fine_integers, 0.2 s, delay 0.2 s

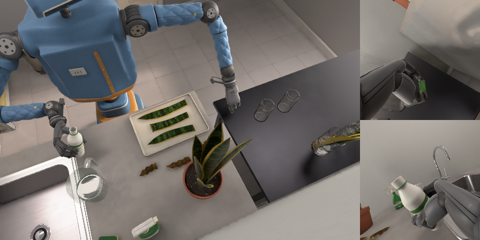R 456 -100 269, 62 71 -33, 78 -53 33, 37, tips 16 17 123, 26 69 125, 6 73 125, -15 76 121. L 347 666 38, 16 26 -95, -98 18 -12, 14, tips 16 -24 124, 25 -65 125, 6 -45 63, -13 -42 57. Camera 893 224 1134, -45 11 -89, 27 96 -1
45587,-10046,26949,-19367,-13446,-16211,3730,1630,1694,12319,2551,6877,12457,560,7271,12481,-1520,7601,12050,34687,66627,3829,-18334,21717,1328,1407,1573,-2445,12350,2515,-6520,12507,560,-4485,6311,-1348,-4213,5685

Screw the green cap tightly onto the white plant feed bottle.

45579,-10070,26984,-19379,-13478,-16206,2236,1923,4791,11524,2452,5098,11961,560,6196,12190,-1528,7305,12011,34499,67025,3747,-21429,21366,-240,0,1811,-3546,12150,2413,-5391,12192,560,-4487,6301,-1327,-4138,5762
